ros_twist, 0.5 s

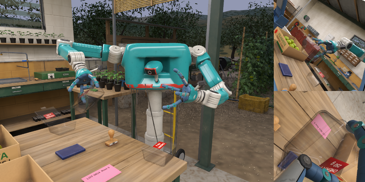R 495 -347 264, 57 42 -70, 71 -68 18, 60, tips 0 22 89, 58 0 126, 0 96 108, -61 0 126. L 537 1 289, 16 -95 26, -5 26 97, 126, tips 0 84 116, 84 0 116, 0 -84 116, -84 0 116. Camera 1351 -146 451, -98 1 -21, 1 100 0

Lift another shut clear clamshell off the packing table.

right_twist: {linear: {x: 0.042, y: 0.188, z: 0.070}, angular: {x: 0.53, y: -0.29, z: 0.50}}
right_gripper: {position: 0.061}
right_thumb: {thumb_x: 0.000, thumb_y: 0.000, thumb_z: 0.000}
right_index: {index_x: 0.000, index_y: 0.000, index_z: 0.000}
right_middle: {middle_x: 0.000, middle_y: 0.000, middle_z: 0.000}
right_ring: {ring_x: 0.000, ring_y: 0.000, ring_z: 0.000}
left_twist: {linear: {x: 0.000, y: -0.006, z: 0.001}, angular: {x: 0.00, y: 0.00, z: 0.00}}
left_gripper: {position: 0.126}
left_thumb: {thumb_x: 0.000, thumb_y: 0.000, thumb_z: 0.000}
left_index: {index_x: 0.000, index_y: 0.000, index_z: 0.000}
left_middle: {middle_x: 0.000, middle_y: 0.000, middle_z: 0.000}
left_ring: {ring_x: 0.000, ring_y: 0.000, ring_z: 0.000}
